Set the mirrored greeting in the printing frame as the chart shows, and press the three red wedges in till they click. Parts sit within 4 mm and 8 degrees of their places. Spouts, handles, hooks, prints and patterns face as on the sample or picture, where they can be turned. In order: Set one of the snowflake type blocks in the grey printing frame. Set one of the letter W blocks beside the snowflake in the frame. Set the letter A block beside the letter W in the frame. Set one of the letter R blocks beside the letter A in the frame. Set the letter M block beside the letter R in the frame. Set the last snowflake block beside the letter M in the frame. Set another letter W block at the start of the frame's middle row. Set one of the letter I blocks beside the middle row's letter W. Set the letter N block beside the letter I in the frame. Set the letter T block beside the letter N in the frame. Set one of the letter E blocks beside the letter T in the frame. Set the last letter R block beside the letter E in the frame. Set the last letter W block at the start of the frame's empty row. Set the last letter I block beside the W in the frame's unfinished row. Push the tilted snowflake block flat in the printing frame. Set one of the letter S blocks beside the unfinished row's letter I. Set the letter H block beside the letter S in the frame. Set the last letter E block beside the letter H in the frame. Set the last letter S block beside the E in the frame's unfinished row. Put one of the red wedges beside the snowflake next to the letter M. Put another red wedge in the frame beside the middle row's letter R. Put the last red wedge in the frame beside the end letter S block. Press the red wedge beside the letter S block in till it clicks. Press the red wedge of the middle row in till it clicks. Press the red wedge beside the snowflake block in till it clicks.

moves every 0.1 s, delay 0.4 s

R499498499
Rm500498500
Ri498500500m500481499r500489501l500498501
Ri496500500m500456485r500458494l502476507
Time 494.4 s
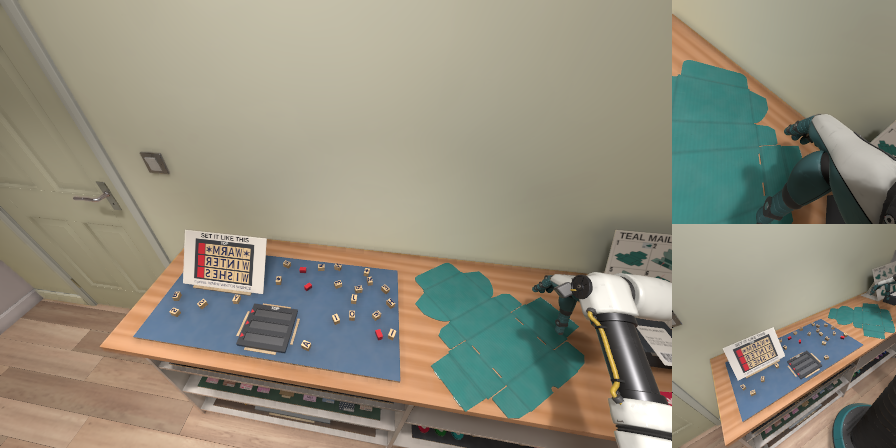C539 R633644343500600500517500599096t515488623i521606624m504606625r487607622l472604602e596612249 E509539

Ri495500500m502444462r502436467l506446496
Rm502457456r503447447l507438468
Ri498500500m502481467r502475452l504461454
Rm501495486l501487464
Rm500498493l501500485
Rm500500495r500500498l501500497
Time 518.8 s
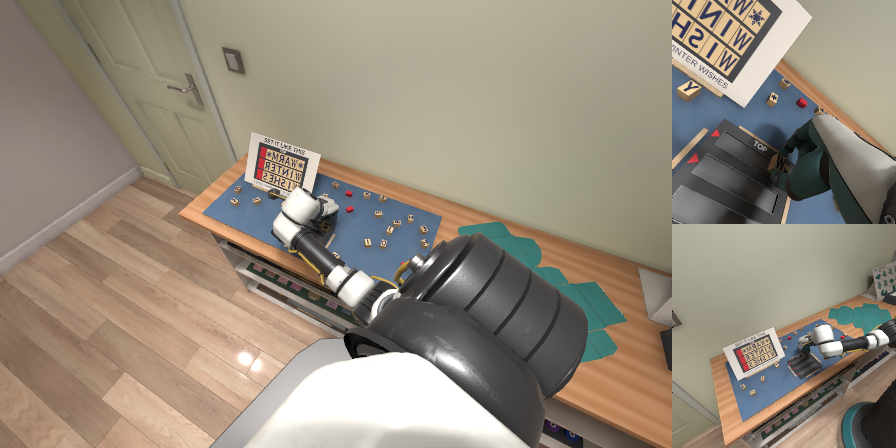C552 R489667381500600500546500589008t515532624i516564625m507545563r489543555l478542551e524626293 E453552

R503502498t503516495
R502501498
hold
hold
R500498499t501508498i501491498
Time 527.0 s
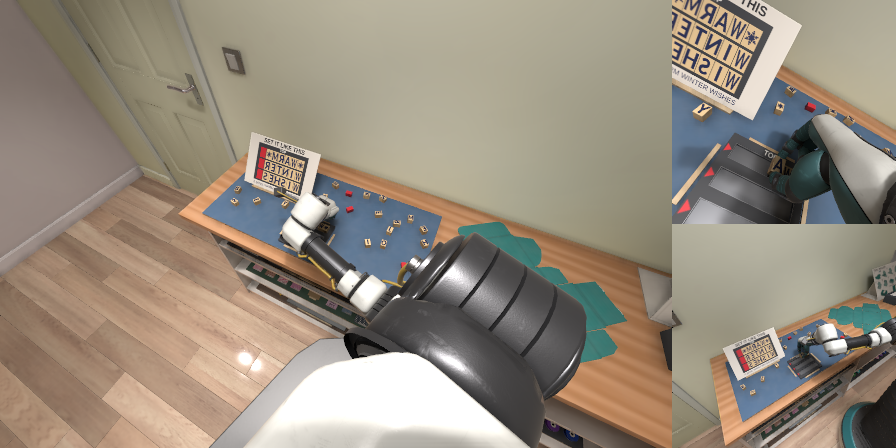C552 R485666384481598509546500589010t516529624i516561625m506545563r490543556l478542551e530627291 E453552

R502502497
R502501498
R501499499
hold
hold
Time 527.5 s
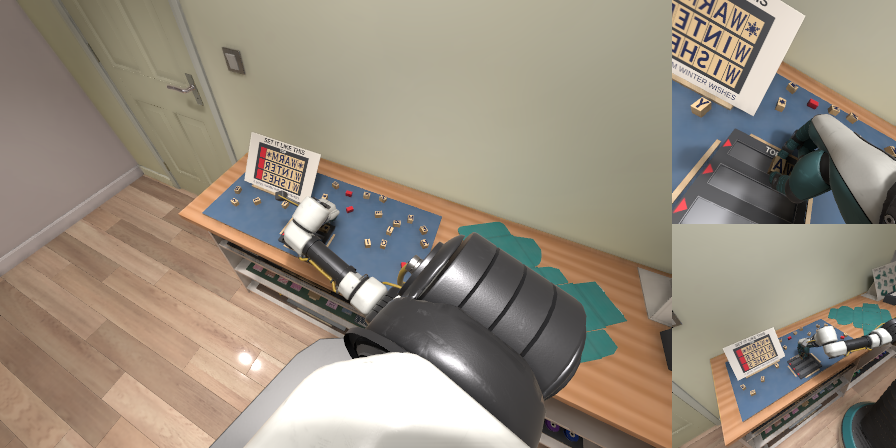C552 R486670383481598509546500589010t516529624i516561625m506545563r490543556l478542551e530627290 E453552

Rt501514496i501488496
R499497499t500505499i500496499
R500496499t500499500i500501500
R500494499t500497500i500503500
R500486499t500495500i500504500
R500478500500498500500t500493500i500508500m500498503r500498504l501498503
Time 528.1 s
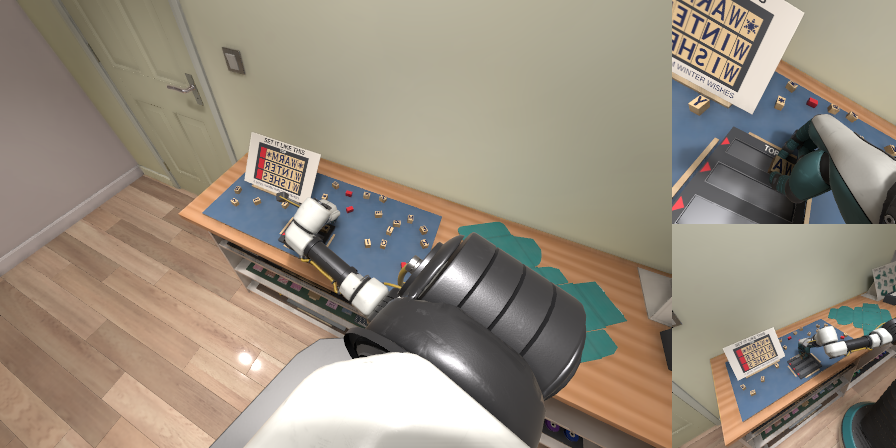C552 R486670383481598509546500589010t516529624i516562625m506545563r490543556l478542551e531627290 E453552

R502479505498489500500t500497500i500506500m500499503r500499503l500499503
R506486510495477500500m500499508r500498507l501498505
R511491515494467499500i499501500m500499507r500499504l500499503
R514493516495462499500i499500500m500500507l500500502
R518495515496460499500m500500502r500500502l500500502
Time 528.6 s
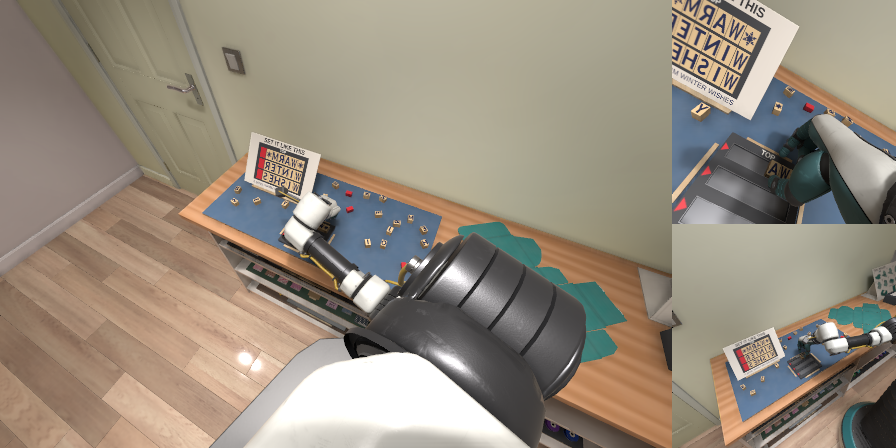C552 R487663384481598507541501591020t516522624i516570626m506544565r490542558l478540553e533626293 E453552

R520496513497459499500m500500502r500500502
R525497510498461499500t499500500m500500502r500500502
R528498507499463499500r500500502l500500502
R532499504499466500500
R534498502500469500500l501500501
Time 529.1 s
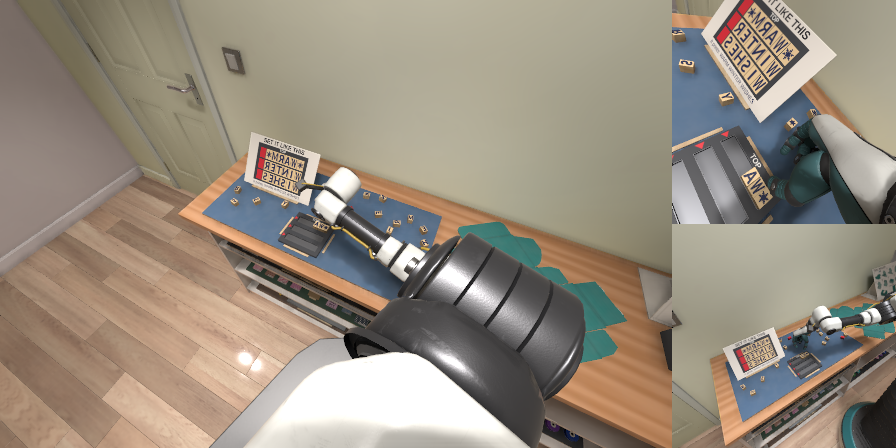C553 R494661390485598488480509598019t516523624i515571626m506543572r490541563l478540557e555614307 E453552

R536498500500473501500r500499501
R536499497500475501500
R537499495500476502500
R538498494500477502500l500499501
R540498494500478502500
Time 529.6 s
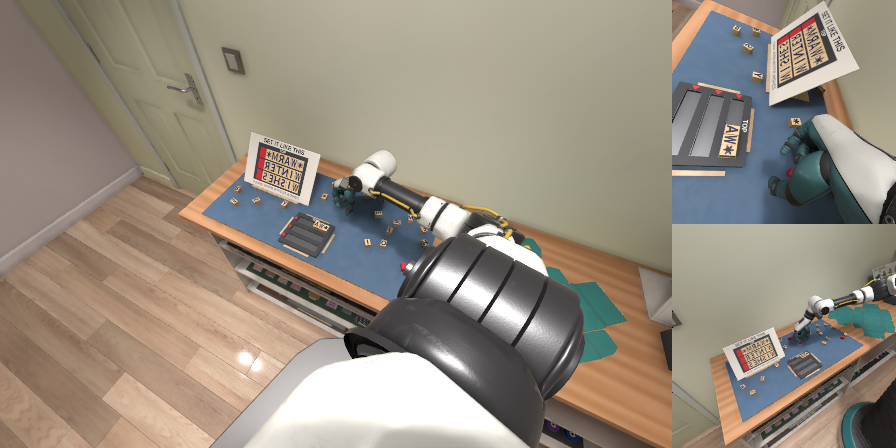C553 R510661392495598481431510571019t515523624i515571626m506543574r490541566l479540559e571595317 E453552

R541499493500479502500
R543499491500480503500
R545501490500480504500
R543503491500483504500
R537506491499486504500
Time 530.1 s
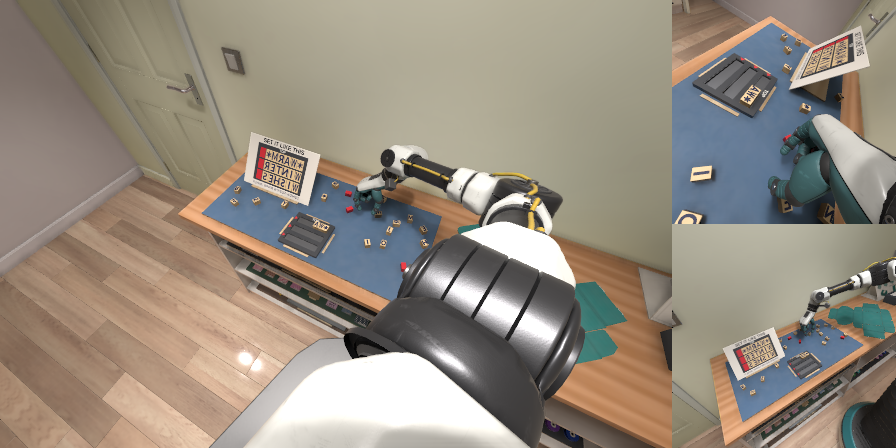C553 R530661390500598480409508540019t515523624i515571626m506543574r490540566l479539560e577581322 E453552

R528506492499490503500
R519504494499494502500
R509501496500497501500
hold
hold
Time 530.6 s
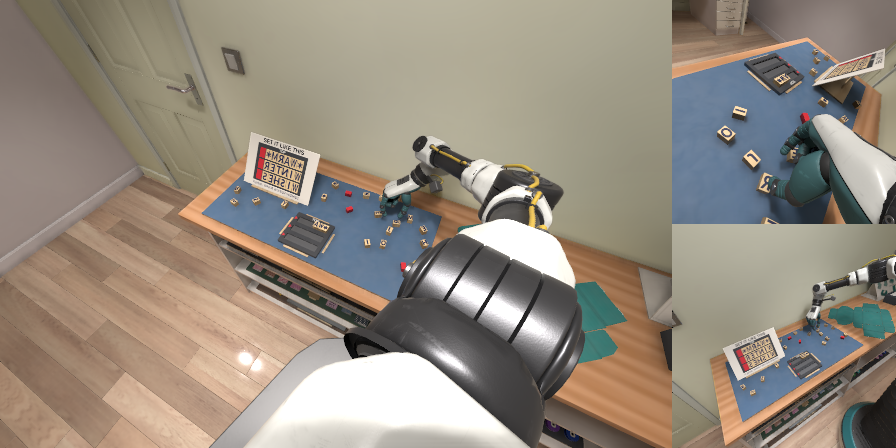C553 R549664386498598480401501515019t515523624i515571626m506543574r490540566l479539560e575581324 E453552

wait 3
R499497498
hold
R499496498
R499497498
hold
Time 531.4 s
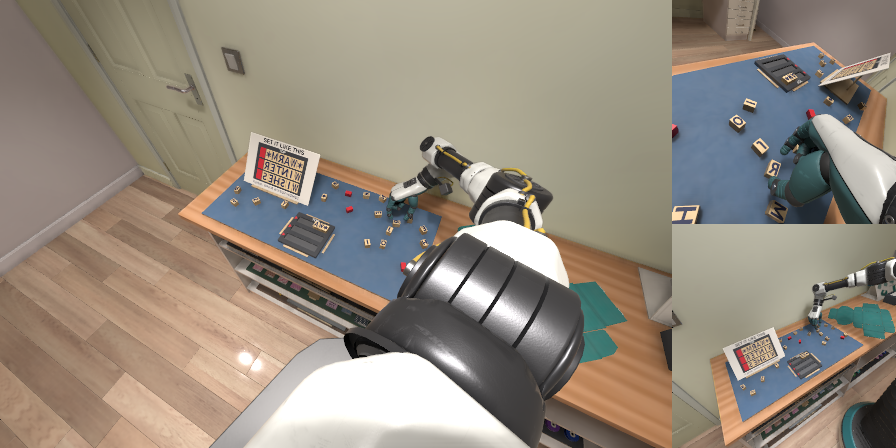C553 R552665386498598480401500512019t515523624i515571626m506543574r490540566l479539560e574582324 E453552

hold
R499505498
R499511498
R498513497
R498509497
R499505498
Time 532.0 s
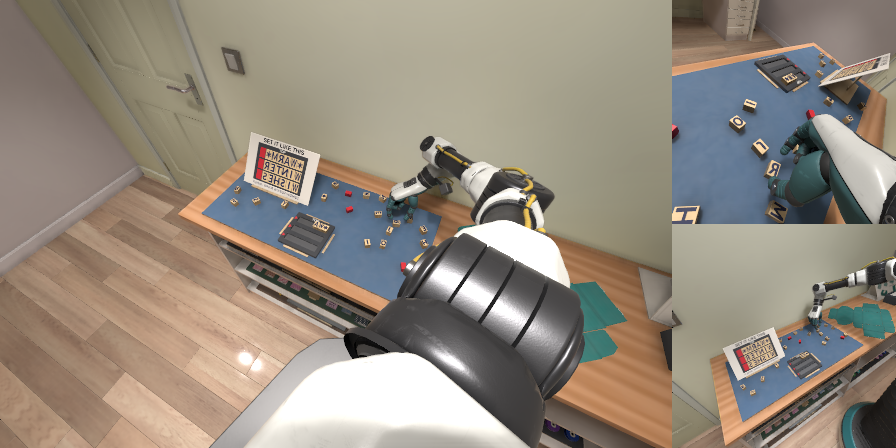C553 R552664386498598480401500512019t515523624i515571626m506543574r490540566l479539560e574583324 E453552

hold
R499498498500499500500
hold
hold
hold
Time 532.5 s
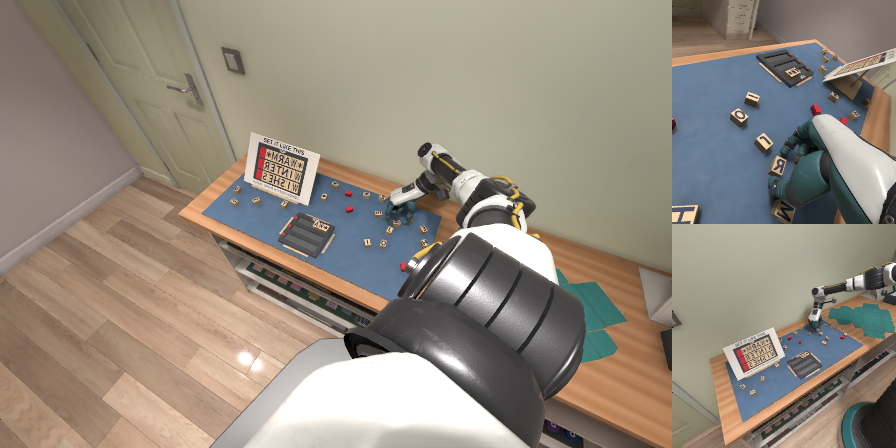C553 R552670386498598480401500512019t515523624i515571626m506543574r490540566l479539560e569587325 E453552

Rt500505500i500494500
R499498497
Rt500505500i500494500
R499498498t500504500i500494500
Rt500504500i500494500
Rt500502500i500498500
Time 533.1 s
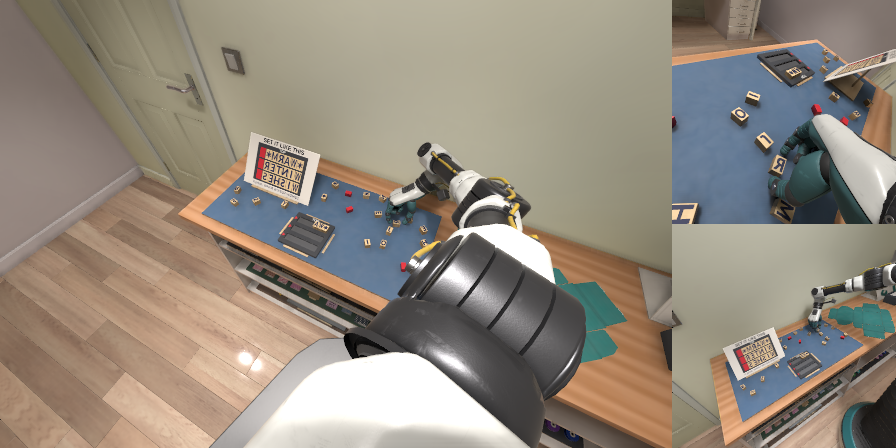C553 R552670386498598479401500511016t515525624i515568626m506543574r490540566l479539560e568587325 E453552

R499495497t500506499i501493498m500500499r500500499l500500499
R499492498t501512496i502487495m500500497r500500497l501500497
R499487498t502518494i503482493
R496482499500501500500i503484494m500500497r500500497
R485477501500503498500t502519494i503483494m500500497r500500497l501500497
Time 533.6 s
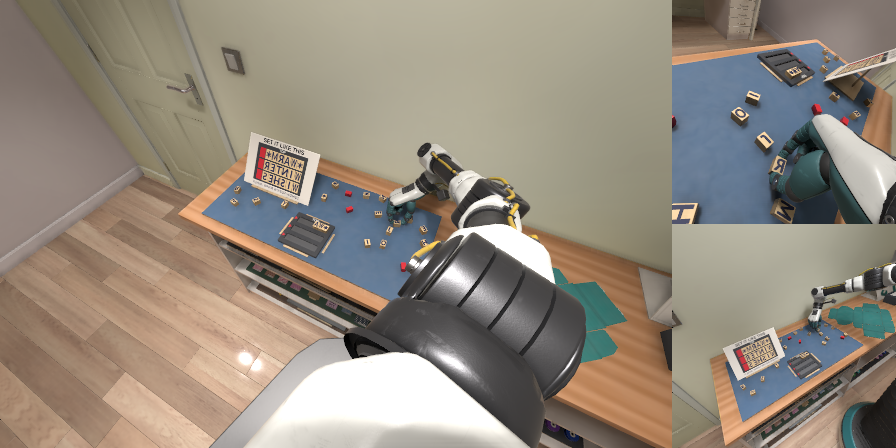C553 R552670386498598479401500512010t515528625i515564626m506543574r490540566l479539560e569587325 E453552

R470476503500506496500m500500497r500500497
R454482506500512495500t502518495m500500497r500500497
R445490508500517495500t502517495m500500497r500500497l500500498
R442496509500520496500
R446498508500520497500t502518495m500500497r500501497l500501498
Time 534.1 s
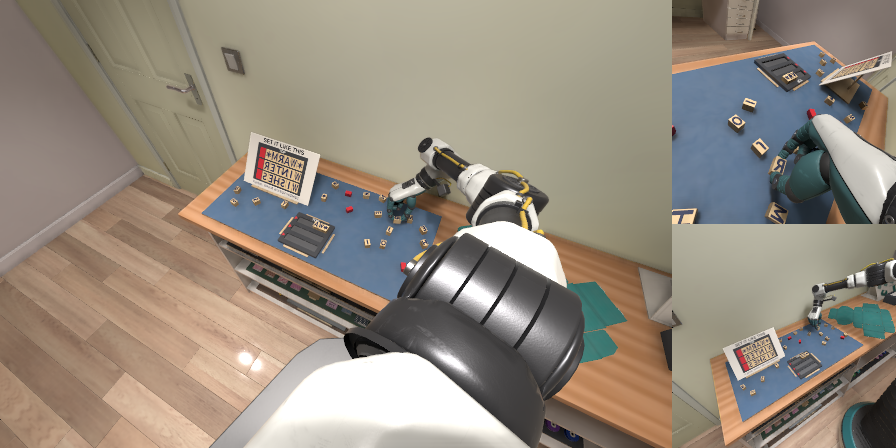C553 R548663386499598479401502514009t515529624i516562625m507544570r490540562l479539556e575580324 E453552

R449498507500522497500
R453498505500524498500m500500497
R455498504500525498500m500501498r499501499l500501499
R458498503500526499500
R460498501500529499500
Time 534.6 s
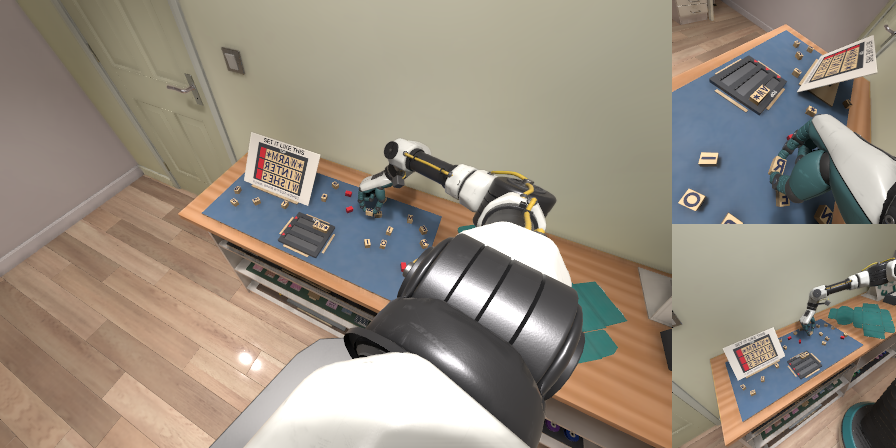C553 R523660391500598479410509542009t515529624i516562625m507544566r491540558l479539553e573587322 E453552

R463498499501531500500m500501499r500502499l500501499
R465499496501533500500
R469499494502534500500
R472501492502537501500
R476502489503539501500
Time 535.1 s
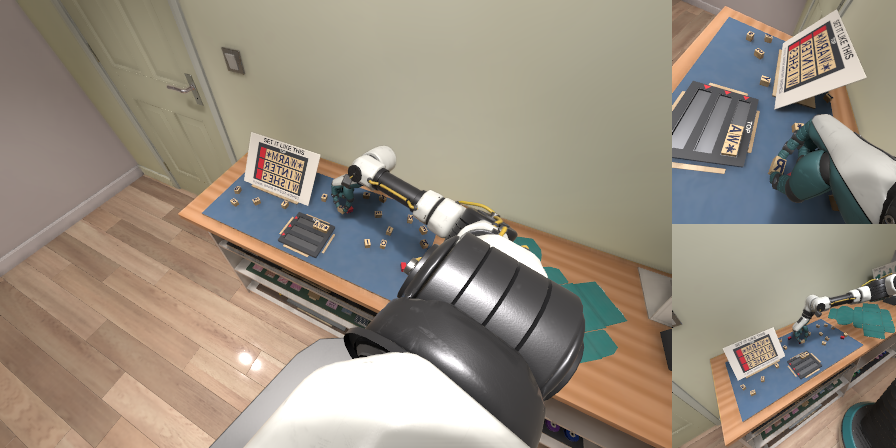C553 R502660393493598479438512577009t515529624i516562625m507545563r490541557l479541552e562604315 E453552

R480504487504540501500
R483504486505538500500
R486504486505534500500
R489503488505529499500
R493503491504521499500
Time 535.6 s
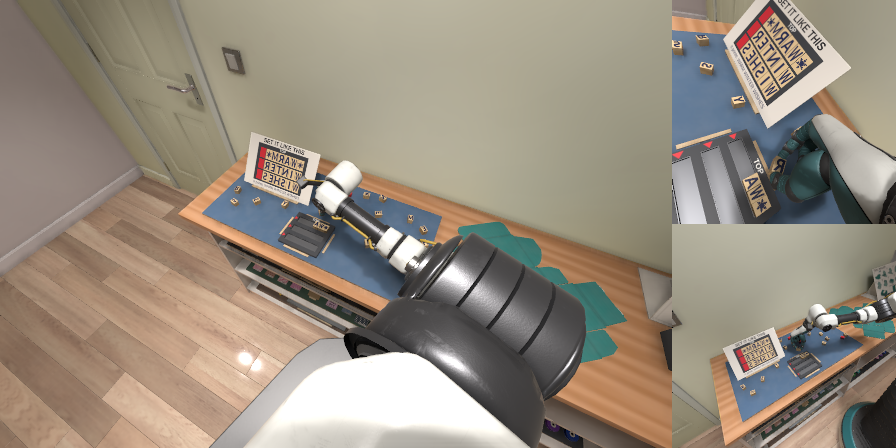C553 R488661391482598489487509599009t515529624i516562625m507545563r490543556l478541551e547617306 E453552

R495501494503514499500
R498500496502508499500
hold
hold
hold
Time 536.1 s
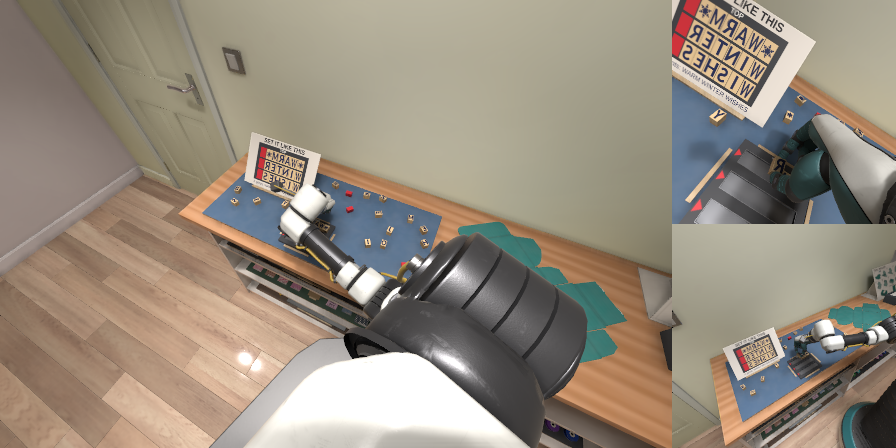C552 R482663386480598507540502592009t515529624i516562625m507545563r490543556l478541551e528626294 E453552

hold
hold
R501499500
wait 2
R500499499
hold
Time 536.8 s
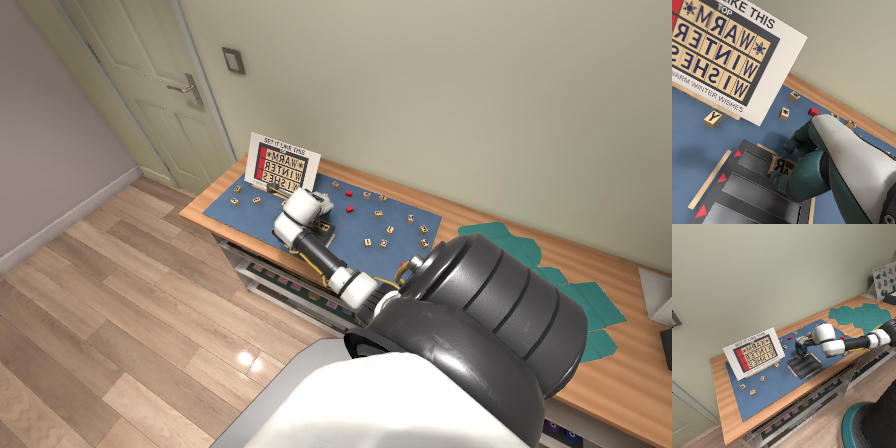C552 R481663385482598510546500589009t515529624i516562625m507545563r490543556l478541551e525626293 E453552

Rt503518494i502484495
R500499499
R500505500
R500511500
R499512500
R499508499t501516495i503482494
R500505499
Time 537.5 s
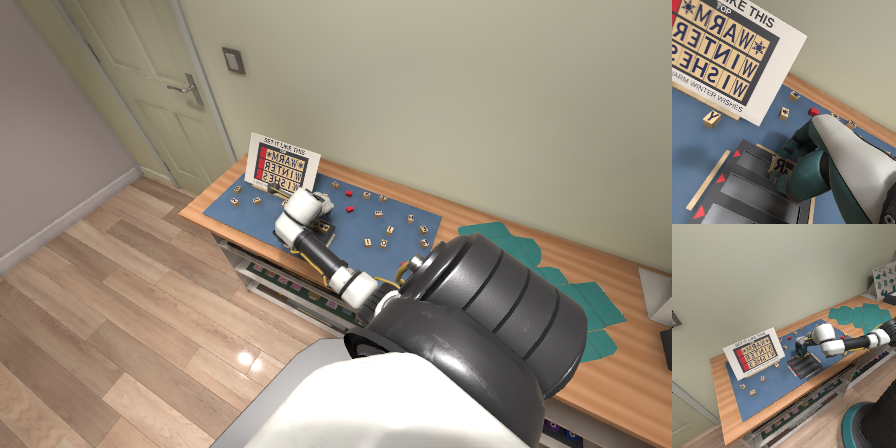C552 R482664385482598510546500589009t516530624i515563626m507545563r490543556l478541551e526626293 E453552

R501504499
R502503498
R503503498
hold
hold
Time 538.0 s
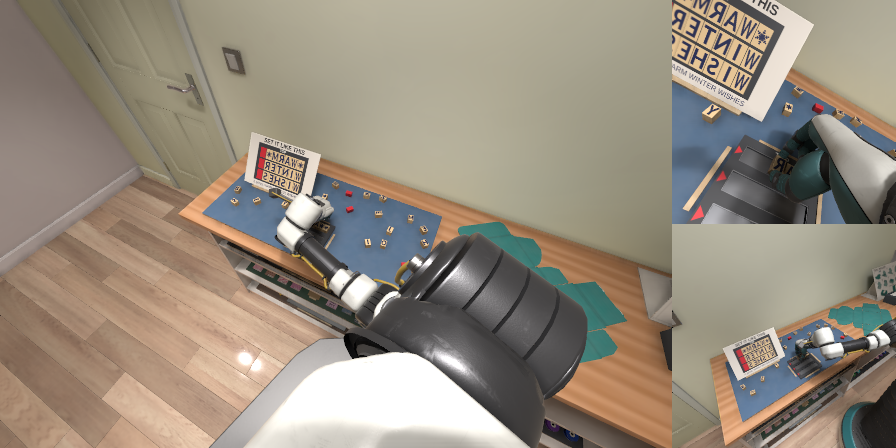C552 R482669385482598510546500589009t516530624i515563626m507545563r490543556l478541551e525626292 E453552

R500500499
hold
hold
R500499499t500509498i501491498
R500498499t500501500i500499500
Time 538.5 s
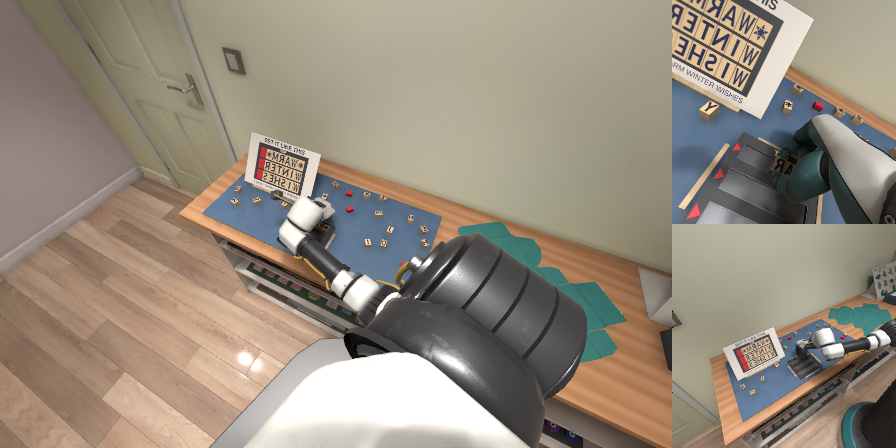C552 R483670385482598510546500589009t516530624i515562626m507545563r490543556l478541551e526627292 E453552

R500497499t500498500i500502500
R500495499t500496500i500504500
R499486499t500493499i500508499m500500502r500499502l500499501
R502477499500499499500t500494500m500498506r500497503l501497503
R519477501498498495500t500498500i500504500m500499506r500498506l500498505
R539484503495496491500t499500500i500501500m500500506r500499504
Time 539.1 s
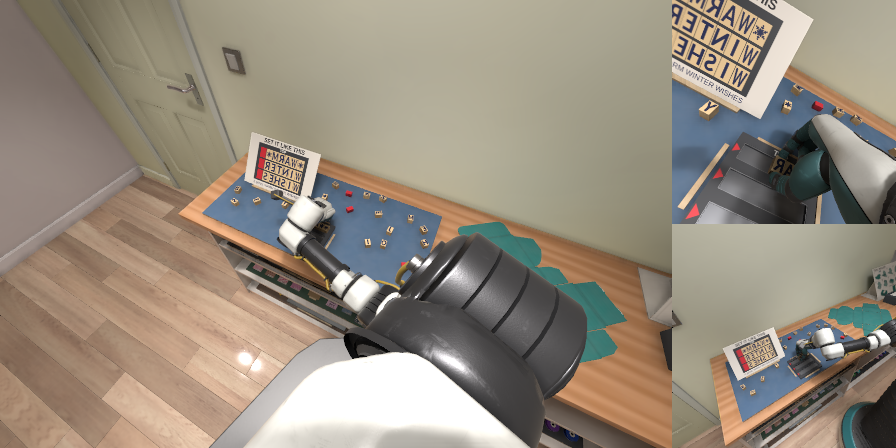C552 R483669385482598509546500589013t516527624i515565626m507545563r490543556l478541551e526627292 E453552

R557492505493495487500t499501500m499500506r500500503l500500502
R566496506493494484500r500500502l500501503
R570498505493493482500m500500502r500500502
R570498505493493482500m500500502r500500502
R570498505493493482500r500500502l501500501
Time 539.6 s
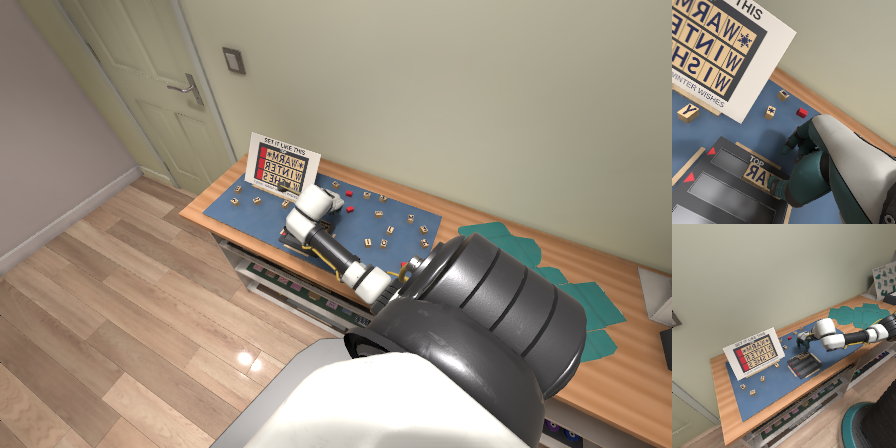C552 R496662386492600503542500591020t515523624i515571625m507544571r490540562l478539556e538624297 E453552

R570498505494493482500r500500502
R568499505495493482500r500500502
R566500505495494482500l500499501
R558503504496495484500
R548506503497496487500
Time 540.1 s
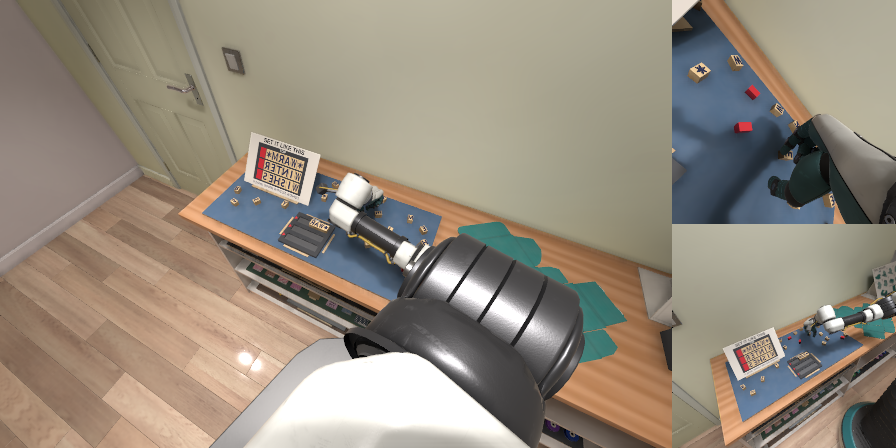C552 R532662388522597492530500595020t515523624i515571625m506544574r490540565l479540558e564611304 E453552

R535507502498496491500
R523505501499497493500
R512502500
hold
hold
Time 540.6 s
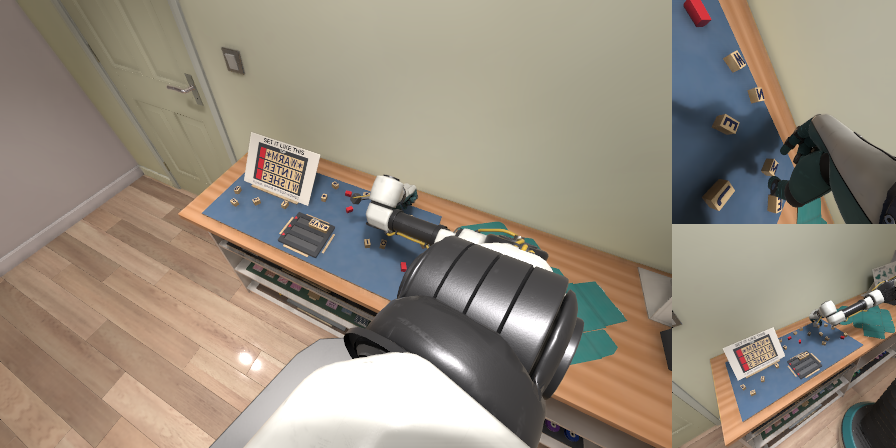C552 R560664390546588489522501598020t515523624i515571625m506544574r490540566l478539559e577600306 E453552

R499498500
hold
hold
hold
R498498500
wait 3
R499506499
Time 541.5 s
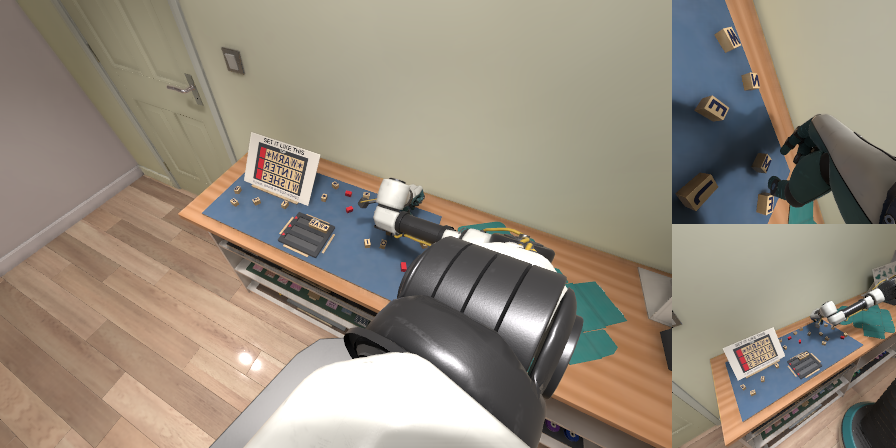C552 R564665390549587490521500598020t515523624i515571625m506544574r490540566l478539559e578600305 E453552

R499513499500499500500
R499514499
R499510499
hold
R499501499
hold
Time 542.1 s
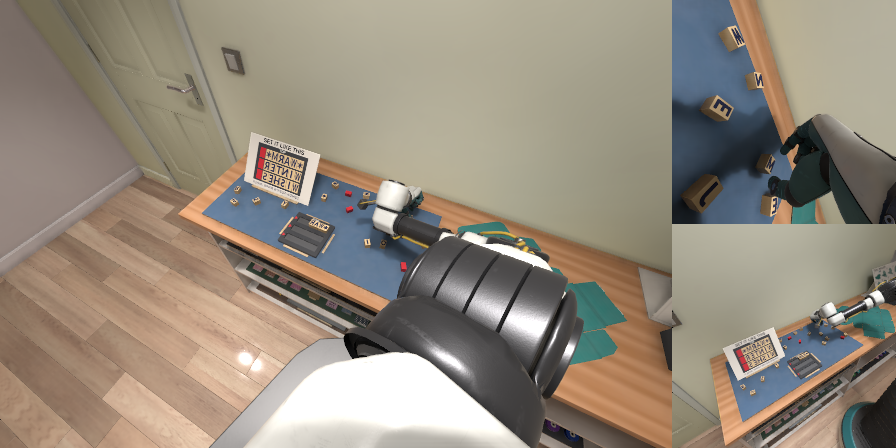C552 R563668390549587490520500598020t515523624i515571625m506544574r490540566l478539559e575603304 E453552

hold
R500499500t500504500i500495500
hold
Rt500504500
R499499499t500504500i500495500
Ri500495500
